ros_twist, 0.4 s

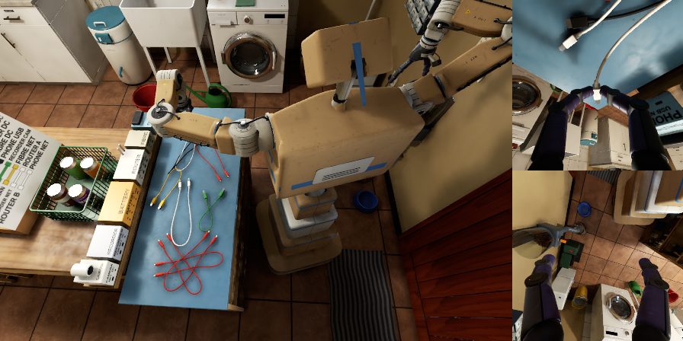R 227 -439 293, 0 0 -100, 0 100 0, 126, tips 0 -74 146, 0 74 147. L 459 503 83, 27 10 -96, -48 87 -4, 6, tips 0 10 145, 0 -12 146. Base. Camera -453 344 1077, 47 -9 -88, -24 -97 -3

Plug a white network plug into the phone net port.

right_twist: {linear: {x: 0.000, y: 0.000, z: 0.000}, angular: {x: 0.00, y: 0.00, z: 0.00}}
right_gripper: {position: 0.126}
right_thumb: {thumb_x: 0.000, thumb_y: 0.000, thumb_z: 0.000}
right_index: {index_x: 0.000, index_y: 0.000, index_z: 0.000}
left_twist: {linear: {x: -0.005, y: 0.050, z: 0.027}, angular: {x: -0.55, y: -0.53, z: 1.27}}
left_gripper: {position: 0.000}
left_thumb: {thumb_x: 0.000, thumb_y: -0.008, thumb_z: -0.006}
left_index: {index_x: 0.000, index_y: 0.011, index_z: -0.013}
cmd_vel: {linear: {x: -0.001, y: 0.000}, angular: {z: 0.002}}
